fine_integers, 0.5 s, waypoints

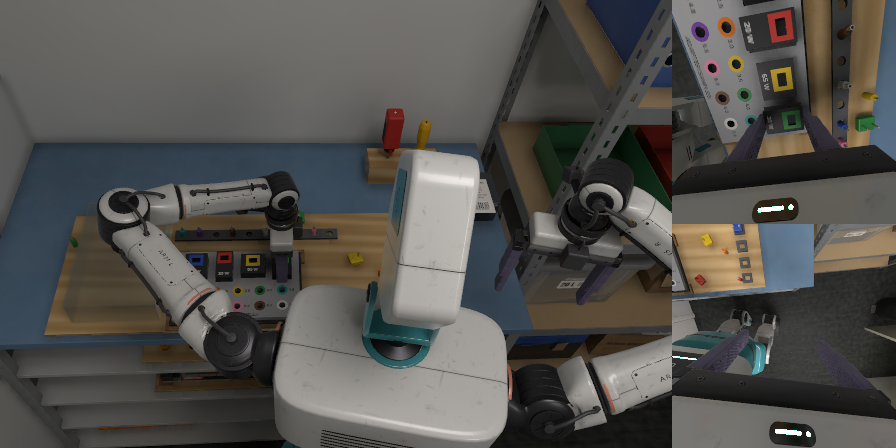R 239 -240 1213, 0 0 -100, 0 -100 0, 128. L 403 249 907, 0 0 -100, 97 23 0, 65. Base. Camera -352 70 2030, 62 5 -78, 16 -98 7
23945,-23990,121275,-31405,10,-16,12800,40281,24935,90708,19509,24594,63,6534,0,0,0

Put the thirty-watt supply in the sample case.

23964,-23977,121278,-31406,11,-9,12800,40281,24935,90508,19508,24593,63,8034,-15,5,-2
